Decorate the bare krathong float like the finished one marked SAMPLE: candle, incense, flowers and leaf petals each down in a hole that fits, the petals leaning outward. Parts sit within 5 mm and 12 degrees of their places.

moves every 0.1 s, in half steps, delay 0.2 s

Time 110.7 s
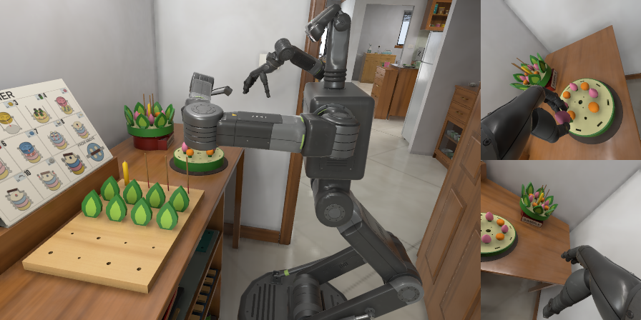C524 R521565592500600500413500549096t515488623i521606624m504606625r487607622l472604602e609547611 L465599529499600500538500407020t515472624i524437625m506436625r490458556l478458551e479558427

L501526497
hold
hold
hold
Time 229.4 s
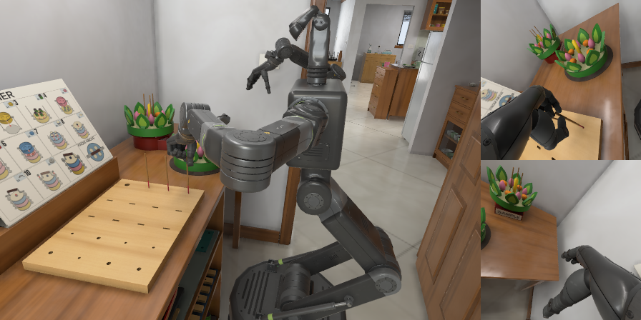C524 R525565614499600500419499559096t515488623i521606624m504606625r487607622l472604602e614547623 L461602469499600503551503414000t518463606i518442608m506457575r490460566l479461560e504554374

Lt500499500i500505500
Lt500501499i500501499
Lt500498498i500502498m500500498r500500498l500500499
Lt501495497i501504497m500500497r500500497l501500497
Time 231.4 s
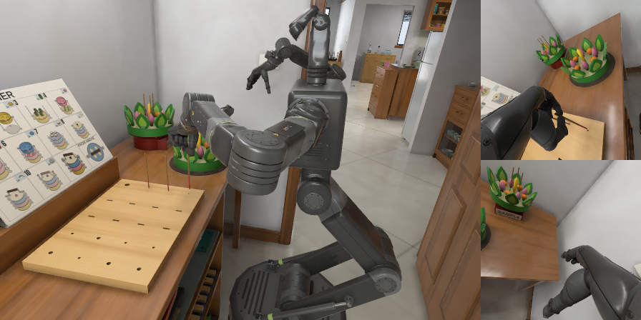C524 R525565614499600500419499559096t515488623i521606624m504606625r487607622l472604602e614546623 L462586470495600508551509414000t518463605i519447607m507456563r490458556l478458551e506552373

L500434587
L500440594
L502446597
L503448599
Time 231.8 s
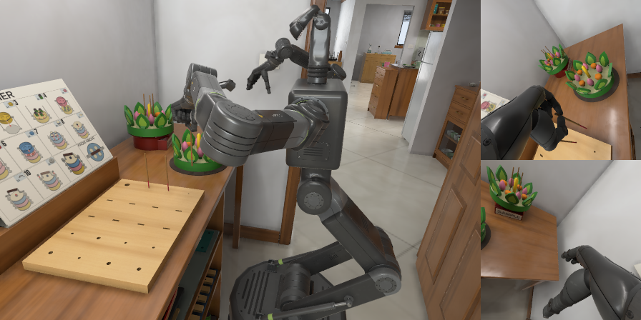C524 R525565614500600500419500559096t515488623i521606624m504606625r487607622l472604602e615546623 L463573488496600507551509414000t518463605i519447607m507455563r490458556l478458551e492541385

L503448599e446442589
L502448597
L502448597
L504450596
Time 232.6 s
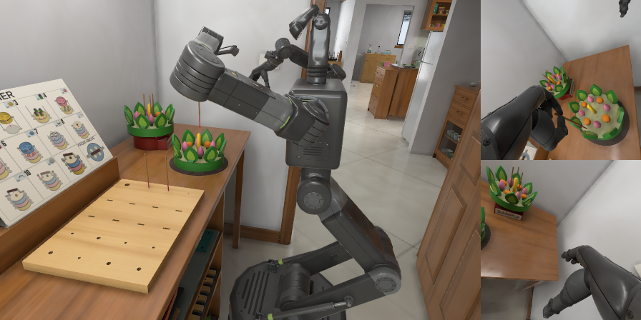C524 R525565615500600500419500559096t515488623i521606624m504606625r487607622l472604602e615546623 L464553528496600507551508414000t518463605i519447607m507455563r490458556l478458551e476520422

L502518590
L501556574e488508568
L499588549
L500602529
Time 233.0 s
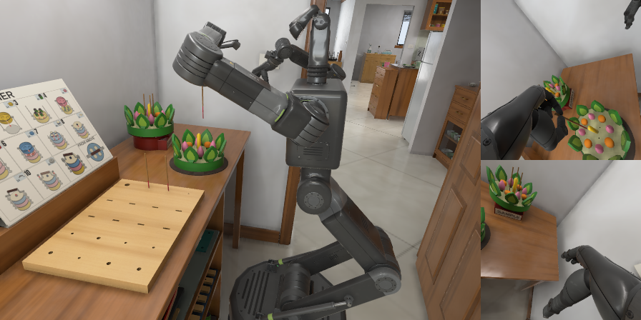C524 R525565615499600500419500559096t515488623i521606624m504606625r487607622l472604602e614546623 L465559545496600507551508414000t518463605i519447607m507455563r490458556l478458551e473519440

L500604514
L500596507e483538511
L499580503
L502560499
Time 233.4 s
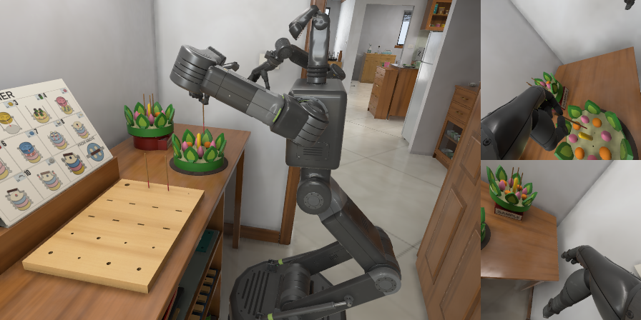C524 R525565614500600500419500559096t515488623i521606624m504606625r487607622l472604602e614547624 L465577548496600507551509414000t518463605i519447607m507455563r490458556l478458551e470526445

L501536497
hold
L498502497
hold
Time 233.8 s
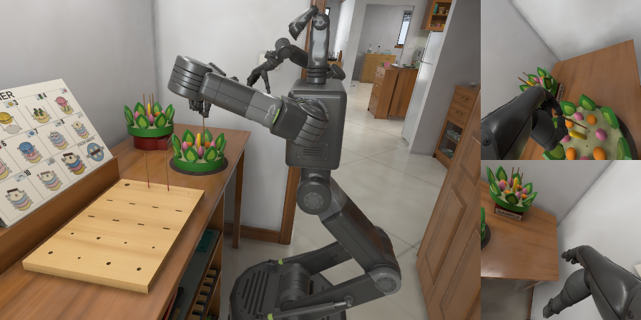C524 R525565615500600500419500559096t515488623i521606624m504606625r487607622l472604602e614547624 L465585549495600508550509414000t518463605i519447607m507455563r490458556l478458551e468530445

hold
hold
hold
L501498497
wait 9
L499500496
L499506496
L497510495
L497512495
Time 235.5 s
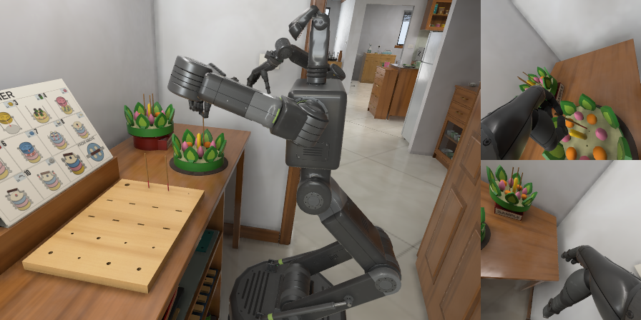C524 R525565615500600500419500559096t515488623i521606624m504606625r487607622l472604602e614547624 L465586548495600508551509414000t518463605i519447607m507455563r490458556l478458551e468531445

L497510495
L499510496
L499510496
L501512497
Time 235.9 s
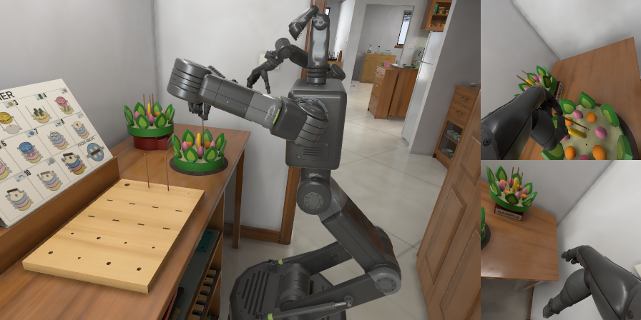C524 R525565615500600500419500559096t515488623i521606624m504606625r487607622l472604602e614547624 L465588548495600507551509414000t518463605i519447607m507455563r490458556l478458551e468532445

L499512498
L499510498
hold
L501502497
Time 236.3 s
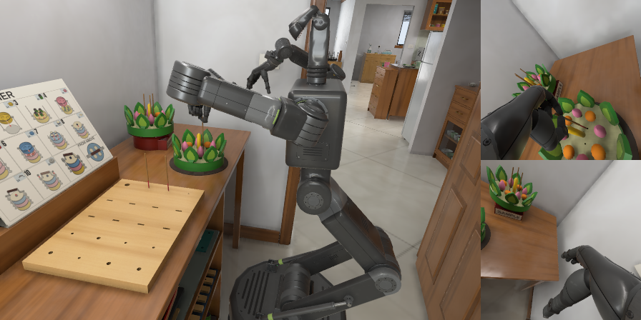C524 R525565615500600500419500559096t515488623i521606624m504606625r487607622l472604602e614547623 L464591548495600507551509414000t518463605i519447607m507455563r490458556l478458551e467534445

L501502497
L501504497
hold
L499504498
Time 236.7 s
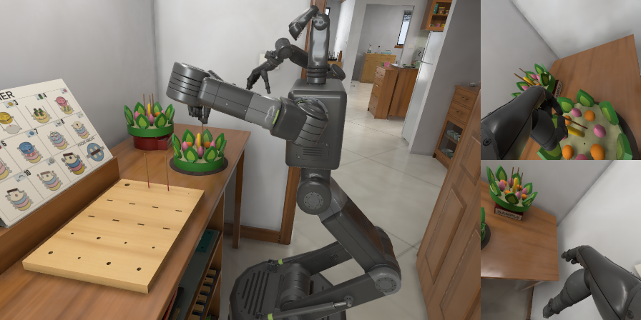C524 R525565615500600500419500559096t515488623i521606624m504606625r487607622l472604602e614547623 L464591547495600508551509414000t518463605i519447607m507455563r490458556l478458551e467534445

L499504498
L501498497
L499498498
L499498498
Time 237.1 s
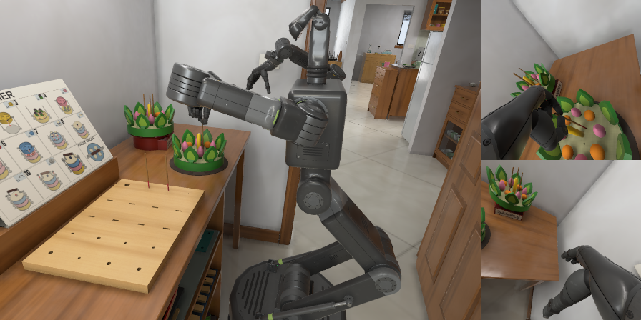C524 R525565615499600500419500559096t515488623i521606624m504606625r487607622l472604602e614547623 L464592547495600508551509414000t518462605i519447607m507455563r490458556l478458551e467534445

hold
hold
hold
L498484497
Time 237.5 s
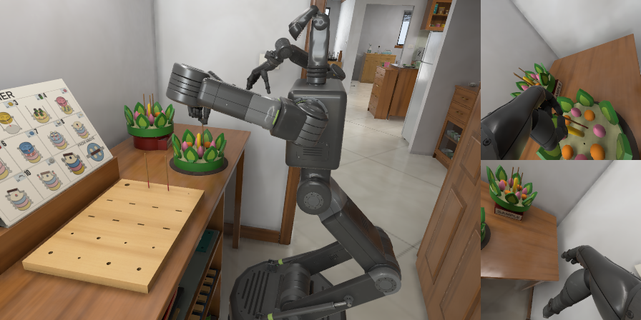C524 R525565615500600500419500559096t515488623i521606624m504606625r487607622l472604602e614547623 L464592547495600507550509414000t518462605i519447607m507455563r490458556l478458551e467534445

L498472497
L499466498
L502472499
L501482497
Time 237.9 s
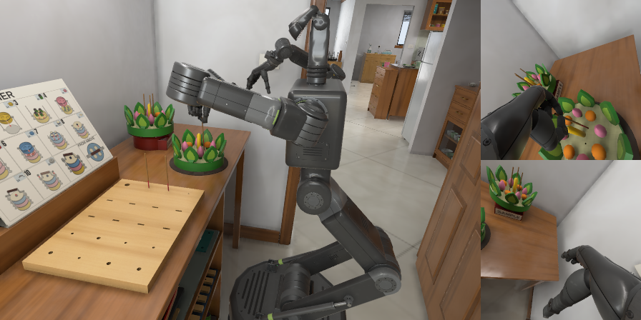C524 R525565615500600500419500559096t515488623i521606624m504606625r487607622l472604602e614547623 L464588547495600508551509414000t518462605i519447607m507455563r490458556l478458551e467533444

hold
L499498498
Lt500494498i501507496r500499500
hold
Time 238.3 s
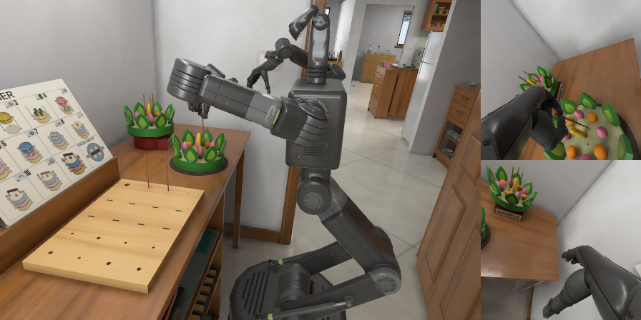C524 R525565615500600500419500559096t515488623i521606624m504606625r487607622l472604602e614547623 L464586547495600508551509414000t518462605i519447607m507455563r490458556l478458551e468532444

hold
hold
hold
hold
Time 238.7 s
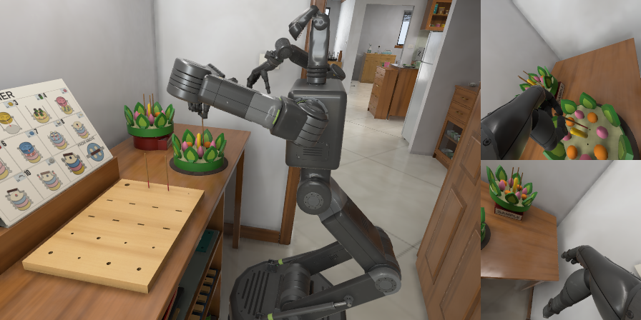C524 R525565615500600500419500559096t515488623i521606624m504606625r487607622l472604602e614547623 L464586547495600508551509414000t517462606i519447608m507455563r490457556l478458551e468532444

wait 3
L499502498
L499506498
L498510497
L498510497
L496512498
L497512499
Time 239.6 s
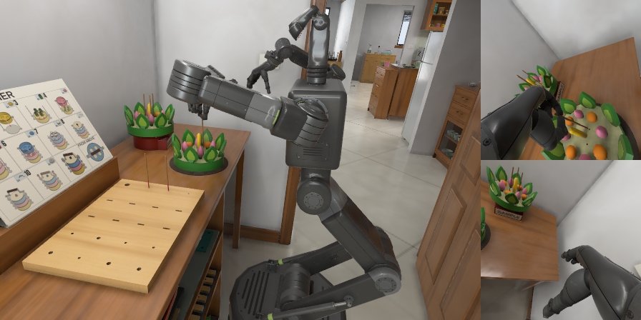C524 R525565615500600500419500559096t515488623i521606624m504606625r487607622l472604602e614547623 L464588547495600508551509414000t517462606i519447608m507455563r490457556l478458551e467533444

L497512499
L499510498
L499510498
L501510497
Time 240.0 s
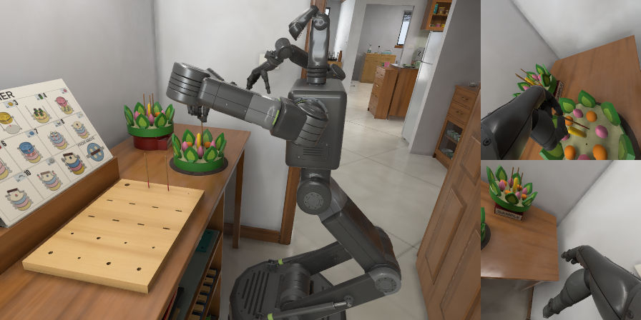C524 R525565615500600500419500559096t515488623i521606624m504606625r487607622l472604602e614547623 L464591548495600507551509414000t517462606i519447608m507455563r490457556l478458551e467534444

L501506497
L501504497
L499502498
L499502498
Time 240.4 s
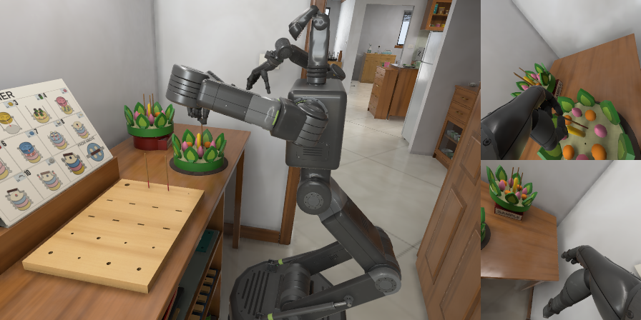C524 R525565615500600500419500559096t515488623i521606624m504606625r487607622l472604602e614547623 L464592547495600507551509414000t517462606i519447608m507455563r490457556l478458551e467535444

L499502498
hold
L501504497
L502506499
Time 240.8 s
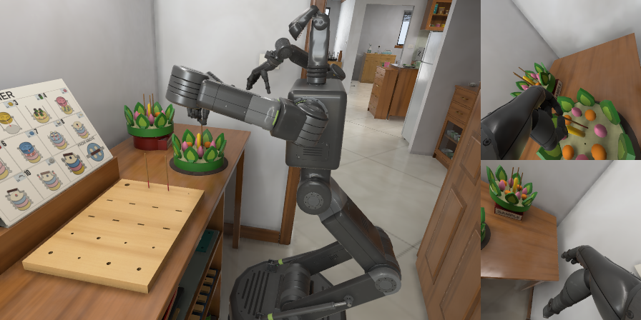C524 R525565615500600500419500559096t515488623i521606624m504606625r487607622l472604602e614547623 L464593547495600507551509414000t517462606i519447608m507455563r490457556l478458551e467536444

L503508501499500503500
L506510501e502494511
L506510501498500504500e502494511
L504510499498500504500
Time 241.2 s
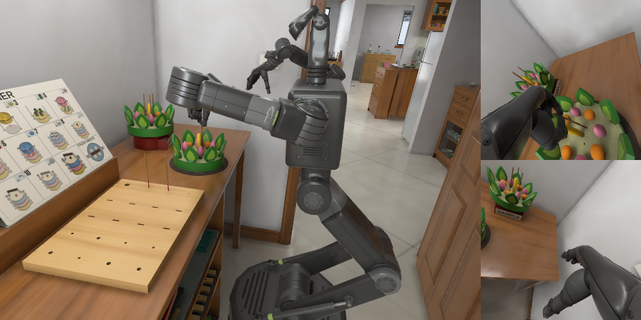C524 R525565615500600500419500559096t515488623i521606624m504606625r487607622l472604602e614547623 L464595548494600507550509414000t517462606i519447608m507455563r490457556l478458551e466536445

L504510499498500504500
L503506501498500504500
L499498498500500500500
hold
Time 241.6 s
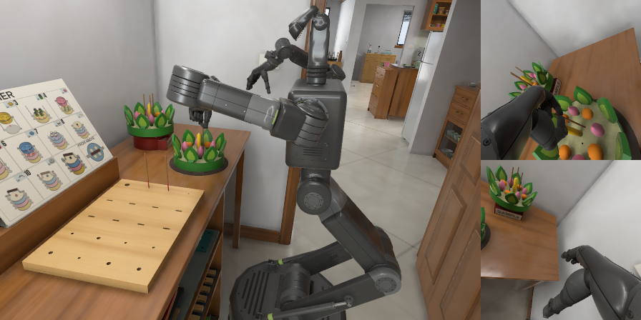C524 R525565615500600500419500559096t515488623i521606624m504606625r487607622l472604602e614547624 L465596548492599506550509414000t517462606i519447608m507455563r490457556l478458551e467536447

hold
hold
hold
hold
Lt501494498i501506496
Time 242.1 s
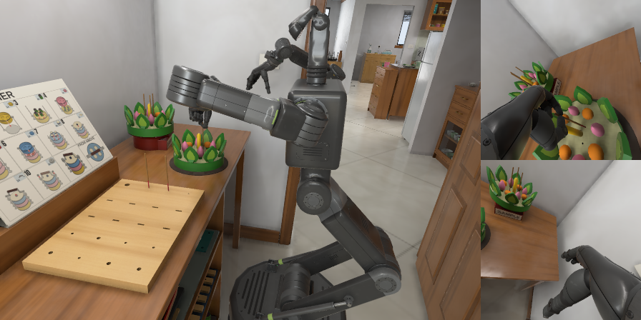C524 R525565615500600500419500559096t515488623i521606624m504606625r487607622l472604602e614547624 L465596548492600506550509414000t517463606i519447608m507455563r490457556l478458551e466536447

Lt501497499i501503498
Lt500501500i500501500
L501496497i500499500
Lt500502500i500498500
Lt500502500i500497500
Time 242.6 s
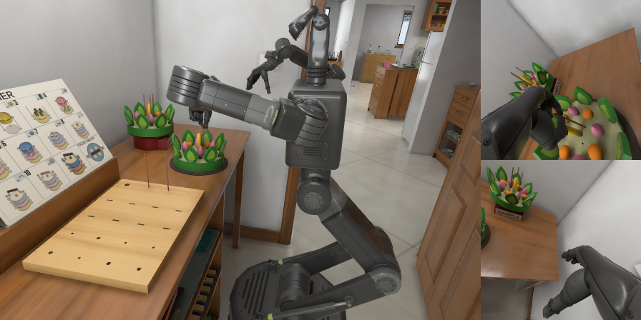C524 R525565615500600500419500559096t515488623i521606624m504606625r487607622l472604602e614547624 L465596548492600506550509414000t517464606i519447608m507455563r490457556l478458551e467536447

Lt500504501i499496500
Lt500503500i499495500m500501503r500501502l500501501
L499494498t500501500i499496500m500501506r500501504l501503503
L499472498m500500506r500501503l500501504
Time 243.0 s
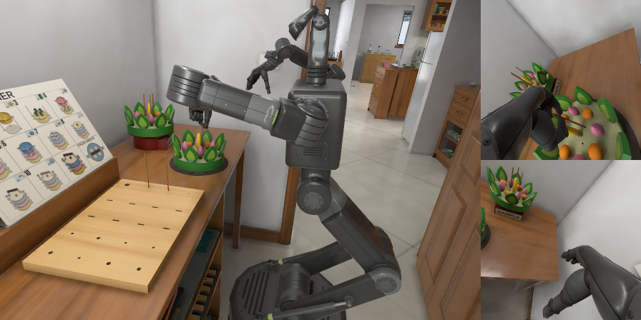C524 R525565615500600500419500559096t515488623i521606624m504606625r487607622l472604602e614547624 L465596548492600506550509414002t517467607i518443608m507456563r490457556l478458551e467536447

L497448488t500501500i499497500m500500506r500501506l500501503
L486450447i500498500m500500505l501501505
L475470401m500501504r500501505e511490397
L468488372503500498500m500500502r500500502l501500504e518504368
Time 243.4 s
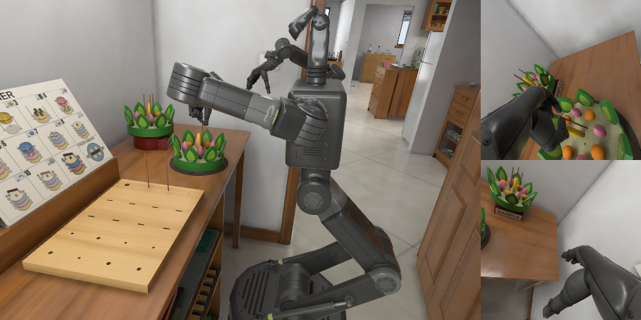C524 R525565615500600500419500559096t515488623i521606624m504606625r487607622l472604602e614547624 L464590547492600506550509414005t517467606i518439608m507457570r490459562l478460555e468532442

L465498365m500500502r500500502e528514361
L466504366502500496500l500500501e538524365
L466506369e547526373
L466504369502500496500
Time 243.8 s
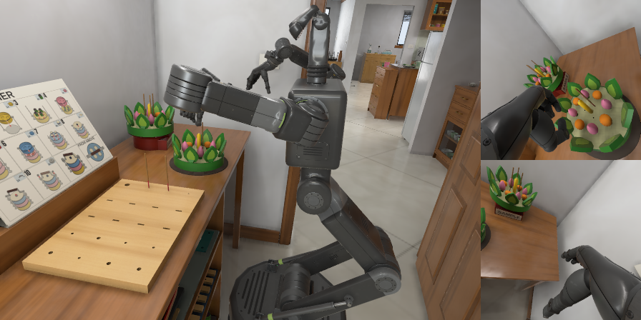C524 R525565614500600500419500558096t515488623i521606624m504606625r487607622l472604602e614547623 L457588519493599508550510414006t517468606i518438608m507457574r490459566l479461560e473535415

L465504367502500496500
L465506367501500494500
L466506369502500496500
L466510373502500496500e576532423
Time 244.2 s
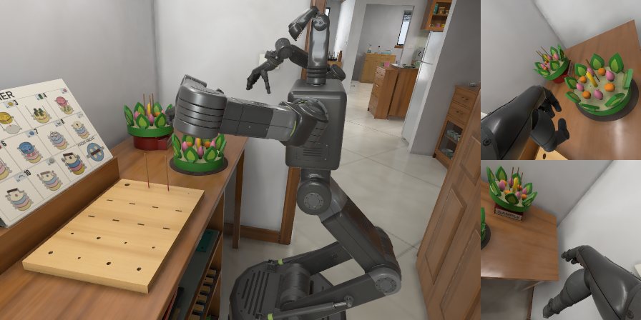C524 R525565615499600500419500559096t515488623i521606624m504606625r487607622l472604602e614547623 L451588496495599510551511414006t517468606i518438608m507457574r490460566l479461560e485542392

L470514386
L475520416
L486524449
L491518479
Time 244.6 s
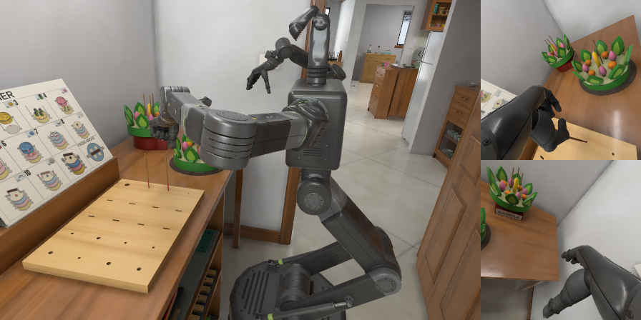C524 R525565614499600500419499559096t515488623i521606624m504606625r487607622l472604602e614547623 L445591472497599511551511415006t517468606i518438608m507457574r490460566l479461560e498549378

hold
hold
hold
hold
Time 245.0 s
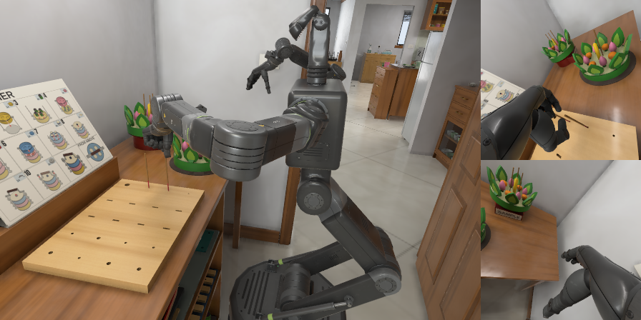C524 R525565614499600500419499559096t515488623i521606624m504606625r487607622l472604602e614547623 L444594468497599511551511415006t517468606i518438608m507457574r490460566l479461560e500550377

hold
hold
hold
L498500501
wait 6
L501508502502498499500
L503518505
L501526504501500497500
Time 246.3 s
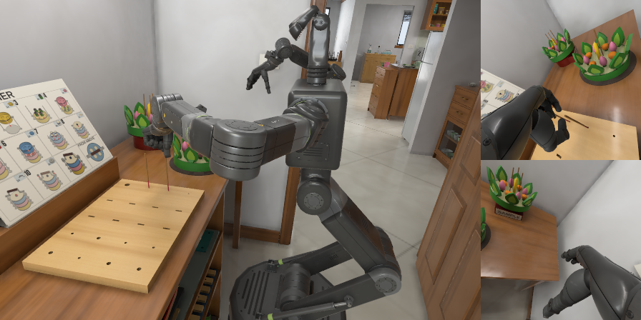C524 R525565614499600500419499559096t515488623i521606624m504606625r487607622l472604602e614547623 L444594468497599511551511415006t517468606i518438608m507457574r490460566l479461560e500550377

L498526504
L499524503
L499520503
L499514503
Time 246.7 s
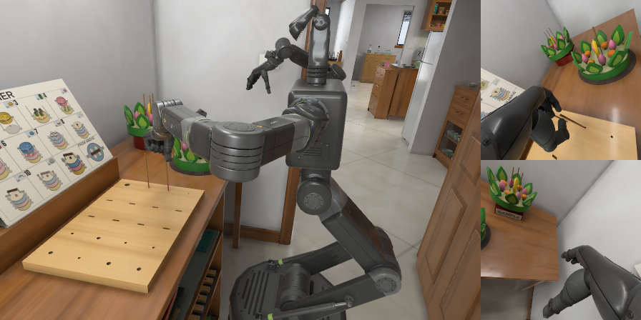C524 R525565614499600500419499559096t515488623i521606624m504606625r487607622l472604602e614547623 L444599469499599511551510415006t517468606i518438608m507457574r490460566l479461560e499551378

L498508501
hold
hold
Lt500497500i500503500
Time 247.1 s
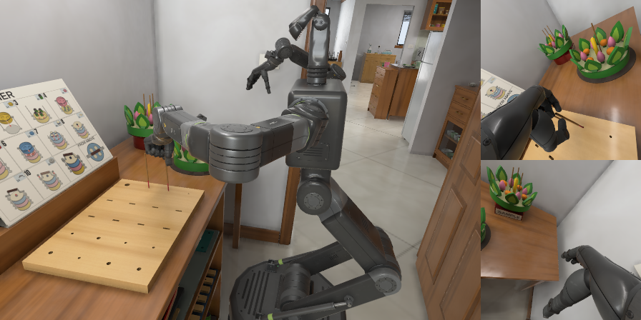C524 R525565614499600500419499559096t515488623i521606624m504606625r487607622l472604602e614547623 L444601469498599511551510415006t517468606i518438608m507457574r490460566l479461560e499552378

Lt500495500i500505500
Li500505500
Li501505500
Li501505500
Li501505500
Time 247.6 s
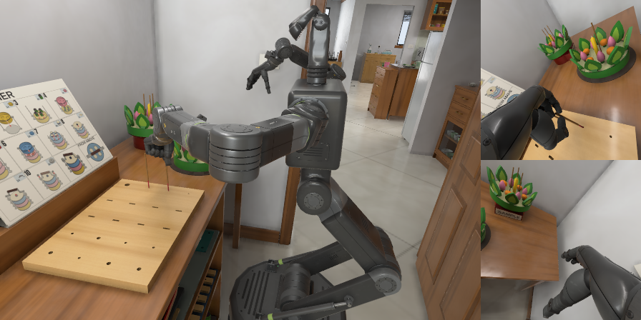C524 R525565614499600500419499559096t515488623i521606624m504606625r487607622l472604602e614547623 L444601469498599511551510415000t517464606i518443608m507457574r490460566l479461560e499552378

Lt500498500i500504499
Lt501500499i500502499m500500499r500500499
Lt501497497i500503497m500500497r500500497l500500498
Ll501500497
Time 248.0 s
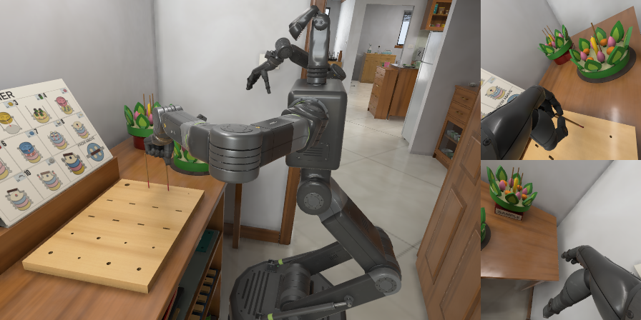C524 R525565614499600500419499559096t515488623i521606624m504606625r487607622l472604602e614547623 L444601469498599511551510415000t517463607i519447608m507457574r490460566l479461560e499552378

Lt501495498i501505498m500500497r500500497
Lm500500497r500500497l501499497
Lt500495498i501505498m500500497r500500497
Lt500494497m500500497r500500497l500500498
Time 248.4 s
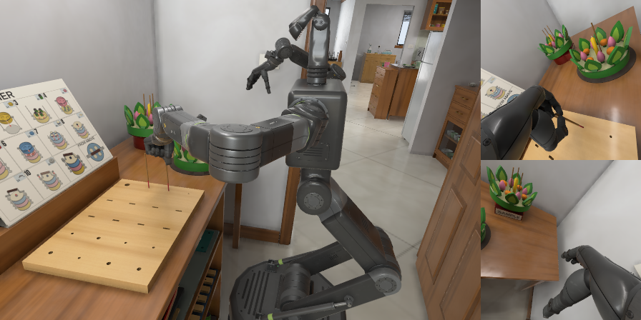C524 R525565614499600500419499559096t515488623i521606624m504606625r487607622l472604602e614547623 L444601469498599511551510415000t518463606i519448608m507457571r490460563l479461557e499552378

Li501505497m500500497r500499497l500500498
hold
L501500502498500501500m500500497r500499497l500499498
L504498507495500503500
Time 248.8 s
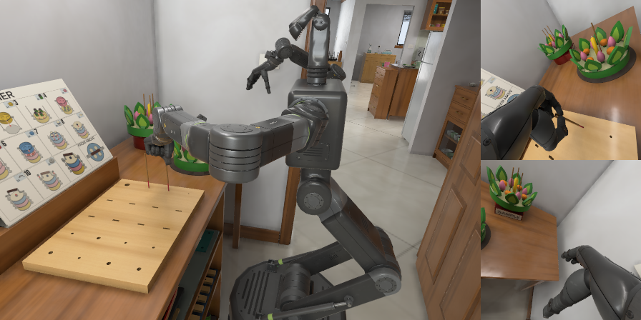C524 R525565614499600500419499559096t515488623i521606624m504606625r487607622l472604602e614547623 L444601469498599511551510415000t517463606i519448608m507457567r490459559l479460554e499552378

L506494508494500506500
L503486505t501494498m500499498r500499499l500499499
L500472500498500501500
L499454498
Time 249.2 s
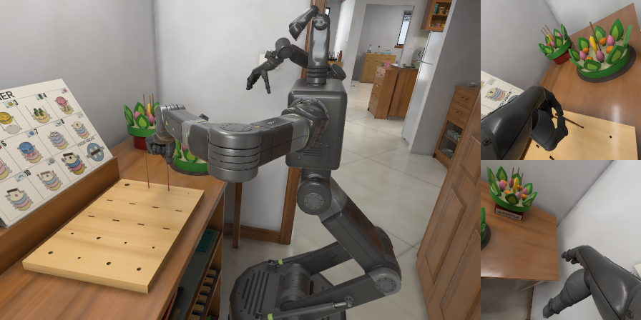C524 R525565614499600500419500559096t515488623i521606624m504606625r487607622l472604602e614547623 L445600471495600508551510415000t517463606i519448608m507456564r490458557l478459552e498551378

L499434503500502500500
L500414507500506500500e496472508
L501402519500514500500e485464517
L503400537499520498500e473456528
